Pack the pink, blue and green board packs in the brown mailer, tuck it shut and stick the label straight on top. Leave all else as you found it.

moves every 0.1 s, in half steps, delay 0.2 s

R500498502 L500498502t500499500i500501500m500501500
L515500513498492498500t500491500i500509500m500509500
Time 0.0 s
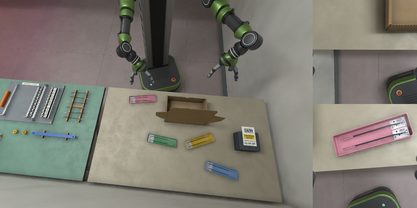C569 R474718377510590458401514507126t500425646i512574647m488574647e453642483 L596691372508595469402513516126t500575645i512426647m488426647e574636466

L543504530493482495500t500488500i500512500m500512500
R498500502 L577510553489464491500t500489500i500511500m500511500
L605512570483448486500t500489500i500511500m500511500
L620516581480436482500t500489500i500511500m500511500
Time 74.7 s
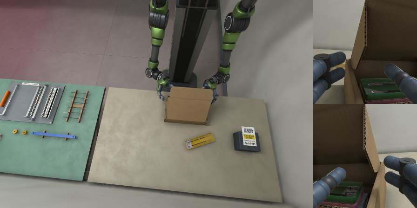C569 R516720352519489402402504480050t500466645i512533646m488533646e501653445 L579720348470487406405497531050t500534646i512467646m488467647e607653438

R380502421556494501500 L459408556476516498500
R385508390564494502500 L450406541474522498500
R413512368569494503500 L442406528474526500500
R446512354571492505500 L437408518474528498500
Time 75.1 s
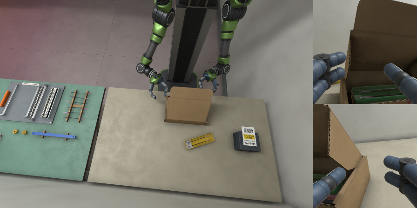C569 R501719351523509403403509478050t500466645i512533646m488533646e506652446 L576708362467479408406501533050t500534646i512467646m488467647e605649456

R486508349573492505500 L441416512481528490500
R520504351573494507500 L448426507490526477500
R557496362573494507500 L460442506502524462500
R589490377571494507500 L468454503509520447500
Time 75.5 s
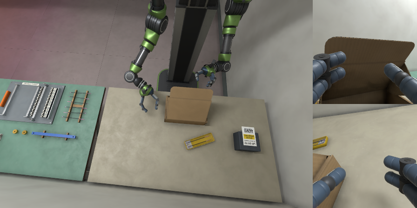C569 R490723325527551418404516479050t500466645i512533646m488533646e494652428 L565691366452468419413510548050t500534646i512467646m488467647e610646465

R619492404571494507500 L476464500514516436500
R640498434569496509500 L480468498514514432500
R654510467567496510500 L482470496511514431500
R654522493561498508500 L481470494509516431500
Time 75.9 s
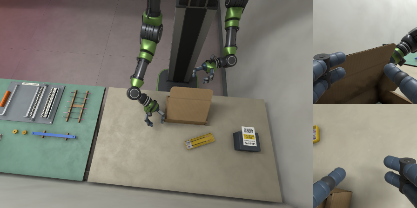C569 R502723307526577442404520482050t500466645i512533646m488533646e491649412 L559684366437485424423528558050t500534646i512467646m488467647e610643472

R633526509549498507500 L481472490505514429500
R604524516537498505500 L479476488503514429500
R563514512 L477478486499510430500
R531506509510500501500 L474478482497506430500
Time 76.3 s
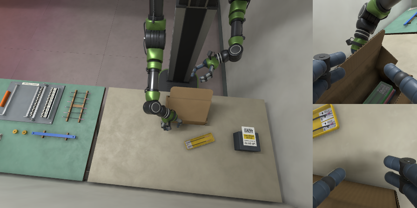C569 R526727304522594474403520488050t500466645i512533646m488533646e498643395 L555680365431517430445551566050t500534646i512467646m488467647e615640475

L472480481493500428500
L472482479491494429500
L472484477487486431500
L471484475484478435500
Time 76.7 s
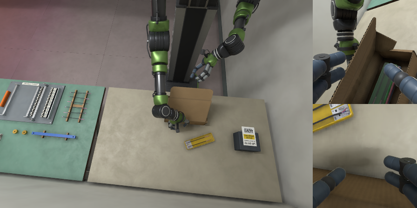C569 R534729305521596483402519489050t500466645i512533646m488533646e501641391 L551678362442546433477570567050t500534646i512467646m488467647e628645462

L469486475482470439500
L469488475481464444500
R498498502 L472490479482464456500
L476492482485470467500
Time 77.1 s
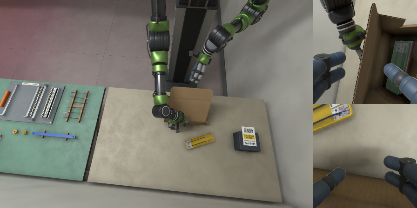C569 R534729305521596483402519489050t500466645i512533646m488533646e501641391 L547676358466556424496579561050t500534646i512467646m488467647e628649448

L485494489490480481500
hold
hold
hold
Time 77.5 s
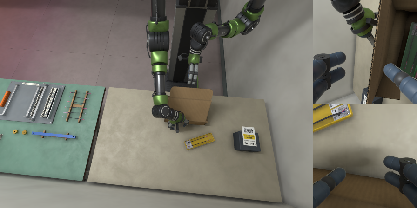C569 R534729305521596483403519489050t500466645i512533646m488533646e501641391 L543675354492553416503585553050t500534646i512467646m488467647e619652435

hold
hold
R500506504 L498508496
R499514508 L495516490498500500500
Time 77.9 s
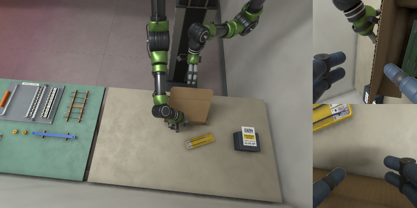C569 R534729305521596483402519489050t500466645i512533646m488533646e501641391 L543675354494553415504585553050t500534646i512467646m488467647e618652434

R499522512 L494526484494500501500
R500524516500498500500 L496532480492498501500
R502518518 L498536480492498501500
R502512518 L498536480494500501500
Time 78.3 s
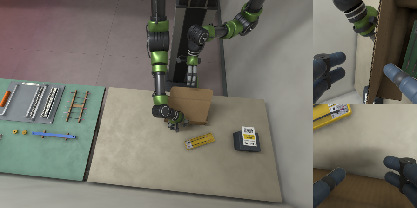C569 R534731306521596483402519489050t500466645i512533646m488533646e501641390 L543677352494552415503586552050t500534646i512467646m488467647e617652434

R502506516 L498530482494500501500
R501502512 L499522486
R501500508 L499512492496500500500
hold
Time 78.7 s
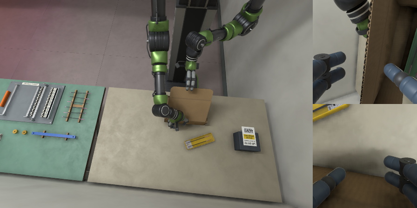C569 R534734309521596483403519488050t500466645i512533646m488533646e501641392 L542683348495548413503587548050t500534646i512467646m488467647e617652434

hold
hold
Lt500496500i500504500m500504500
L500500504t500495500m500505500
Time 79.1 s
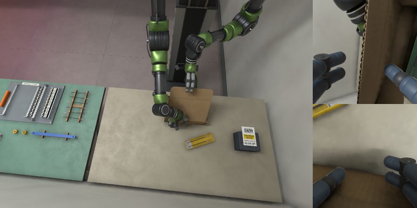C569 R534734309521596483403519488050t500466645i512533646m488533646e501642392 L542685347495547412503588547050t500534646i512467646m488467647e617652434

Lt500495500i500504500m500505500
Lt500495500i500504500m500505500
Lt500495500i500504500m500505500
Lt500495500i500504500m500505500
Lt500495500i500504500m500505500
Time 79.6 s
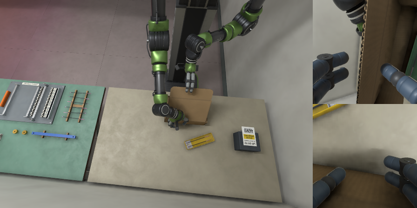C569 R534734309521596483403519488050t500466645i512533646m488533646e501642392 L542685347495547412503588547040t500529646i512471646m488472647e617652434

Lt500495500i500504500m500505500
Lt500495500i500504500m500505500
Lt500495500i500504500m500505500
Lt500495500i500504501m500505500
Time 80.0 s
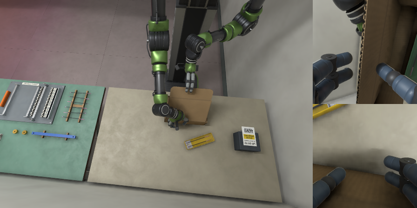C569 R534734309521596483403519488050t500466645i512533646m488533646e501642392 L542685347495547412503588547027t500522646i512477646m488479647e617652434

Lt500495500i500504501m500505500
Lt500495500i500505500m500505500
Lt500495500i500506500m500505500
Lt500495500i500506500m500505500
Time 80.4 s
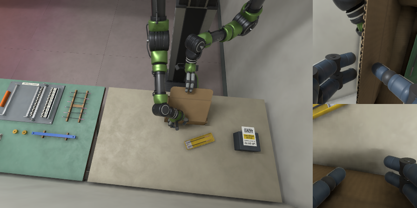C569 R534734309521596483403519488050t500466645i512533646m488533646e501642392 L542685347495547412503588547018t500517646i512480647m488484647e617652434

Lt500495500i500506500m500505500
Lt500494500i500506500m500505500
Lt500494500i500506500m500506500
Lt500499500i500506500m500501500
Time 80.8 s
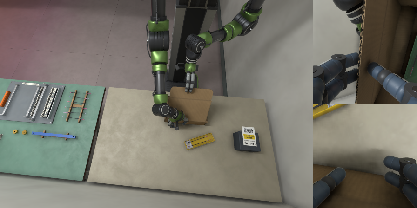C569 R534734309521596483403519488050t500466645i512533646m488533646e501642392 L542685347495547412503588547005t500510646i512488647m488490647e617652434

Lt500495497i500504498m500505498
Lt500485492i500511494m500512494
L500504504492500501500t500477487i500517491m500519491
L501506508482500502500t500475485i500519490m500520489
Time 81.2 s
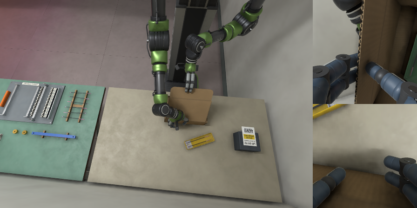C569 R534734309521596483403519488050t500466645i512533646m488533646e501642392 L542685347495547412503588547001t500509646i512491647m488491647e617652434

L501510514468500501500
L502514518460500502500t500478487m500520490
L502516518454500502500
L502518520452502505500
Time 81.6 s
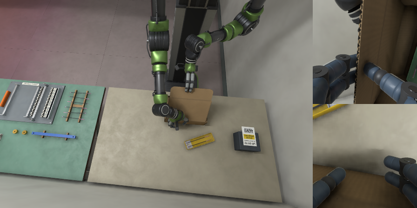C569 R534734309521596483403519488050t500466645i512533646m488533646e501642392 L542686348495537407502593537000t500506644i512491646m488491647e621652436

L502520518452502505500
L502522518452502505500t500479488i500520490m500522489
L502524518452500503500
L502526518452500503500
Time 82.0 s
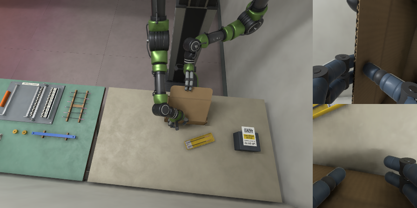C569 R534734309521596483403519488050t500466645i512533646m488533646e501642392 L542688350494515401501599515000t500506644i512491647m488491647e625651436

L502530516452500503500
L501536514452502503500t500480489i500522488m500523487
L499544512456502504500
L501550508464502503500
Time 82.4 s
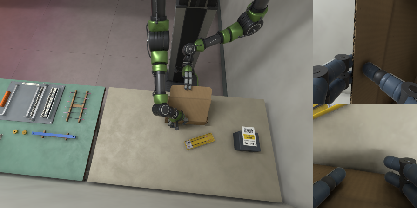C569 R534734309521596483403519488050t500466645i512533646m488533646e501642392 L543692353495485401500599485000t500505644i512489648m488490648e622652433

L500554500478502502500
L499554490t500482491i500523488m500524487
Rt500499500 L500552478502500500500
L499548470508500499500
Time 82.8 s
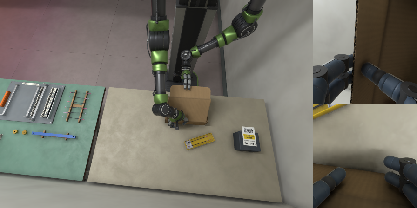C569 R534734309521596483403519488050t500466645i512533646m488533646e501642392 L543700355494466406498594466000t500504643i512490647m488490647e614653430

L499538470510500499500
L498528474510500499500t500480488i500520490m500522489
L498516484
L499508490t500478487i500518491m500521490
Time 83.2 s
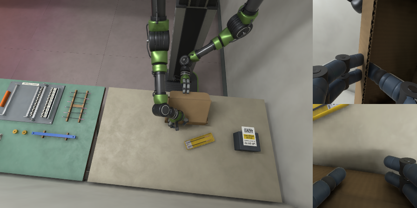C569 R534734309521596483403519489050t500466645i512533646m488533646e501642392 L543707351494467406498595468000t500506645i512492646m488492646e610653429

hold
hold
Rt500498500
Rm500500501 L500504496506500499500t500482490i500514494m500516493
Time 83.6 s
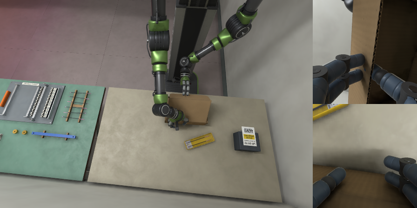C569 R534734309521596483403519489050t500466645i512533646m488533646e501642392 L542708350494469405498595469000t500508646i512492645m488492646e608653429

R501498506 L500508498516498498500t500494497i500505498m500505498
L500514502530498499500t500501500i500499500m500499500
R501496506 L500518504544500498500t500502500i500498500m500498500
R501492506498500502500 L501522508554500497500t500502499i500497500m500497500
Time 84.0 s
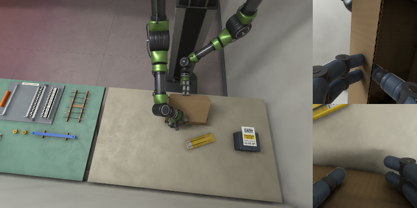C569 R534734309521596483403519489050t500466645i512533646m488534647e501642392 L542709350494471405498596471000t500509646i512492646m488491646e609653429

R503484508499500506500 L501518510558500496500t500503499i500498499m500498499
R503476510497500510500 L501514510558500496500t500512498i500491499m500491499
R503476508497500512500 L501506508558500496500t500515498i500489499m500489499
R501478506497500510500m500500499 L501502508560500496500i500489499m500490499
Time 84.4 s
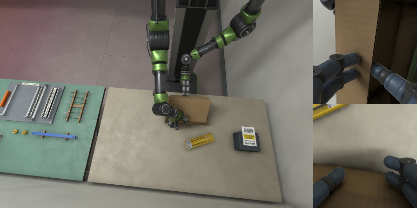C569 R534733309520596483402518489051t500465645i512533646m488533647e501643394 L542712351494496400500600496014t500514647i512483647m488483647e615653431

R503478510497500510500t500501500 L501498508556502499500t500504500i500491500m500493500
R503472514497500512500 L501498510552502499500m500496500
R506462526497500512500 L499500510546502500500m500499500
R508452537499500512500m500499500 L499500510540500498500t500498500i500500501m500502500
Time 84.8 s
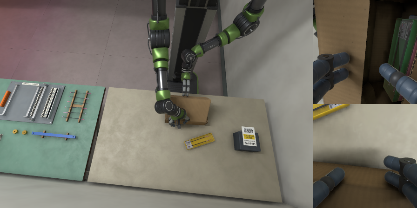C569 R534729310514597481401512488051t500465645i512533646m488533647e502645399 L543714352495527404502596527040t500528645i512471646m488471646e619652434

R509446547501500510500 L497502510538500498500i500502500m500504500
R509446551501500510500 L497504510536500499500i500504501m500505501
R511452553501502510500 L499508510532500499500i500505501m500506501
R515458555501502510500m500498500 L499514510530502499500i500506500
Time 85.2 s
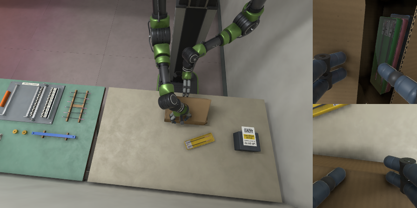C569 R535722315507598480401505488051t500466645i512533646m488535647e502648407 L543714354495549413503587549040t500526645i512468646m488470646e619652435

R520466558503500508500 L499520512526502498500i500505500
R522472560503500508500m500498500 L499524514522500498500
R522484562 L500532516518500498500i500502501
R520498562500500504500m500499500 L500538518514500501500i500500501
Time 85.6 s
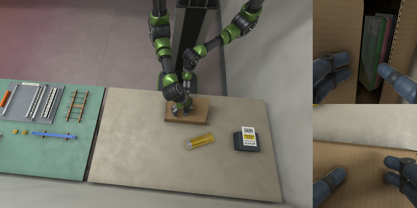C569 R537714323502598480401499489050t500466645i512533646m488533647e502651417 L543717356495563422504578563033t500525645i512474646m488475647e616652434

R516514561m500501500 L500540522508500501500
R513528555 L500538524502500502500i500497501m500498500
R509542547t500497501 L501524532492502503500i500496501
R505552536 L501512534482502502500i500494501m500497500
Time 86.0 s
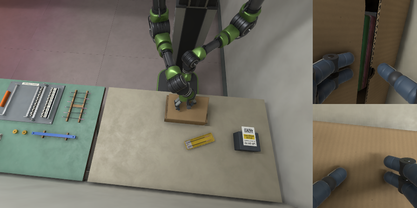C569 R541713333499598480401497489048t500468645i512533646m488532647e501652425 L543723359496569427504573569030t500525645i512478646m488478646e615653433

R502552526 L504510520472500503500
R502546518t500497500 L504514500468500503500i500499500
R501536512 L504514480474500502500i500502500m500501500
R501528508 L501508468m500501500
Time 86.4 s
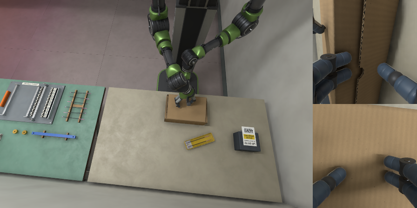C569 R542720339499598481401497489049t500466646i512533646m488533647e500653430 L544726363495562422504578562033t500525645i512474647m488476646e618652434

R500520504 L499502464
L499500468
R500506502 L498498476
L498498482
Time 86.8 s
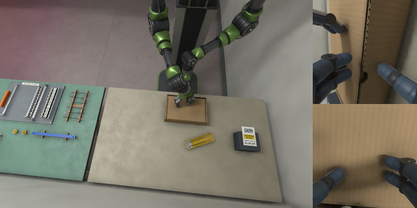C569 R542725340499598481401497489051t500465645i512533646m488533646e500653430 L544728358495553416503585553032t500525645i512475647m488476646e617652434

Rt500500501 L499498488
hold
Lt500499501
hold
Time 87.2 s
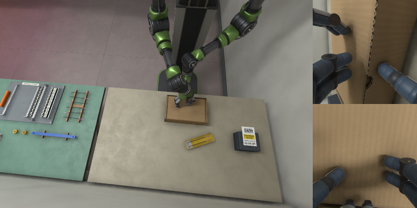C569 R542725340499598480401497489051t500465645i512533646m488533646e500653430 L544728355495554416503584553033t500526645i512476647m488476646e616653433

Lt500498501
Rm500499500
R498500502t500505500i500495500m500495500 L500498504t500503500i500497500m500496500
R498488502 L500494520
R498462500502502502500 L516484539t500504500i500497500
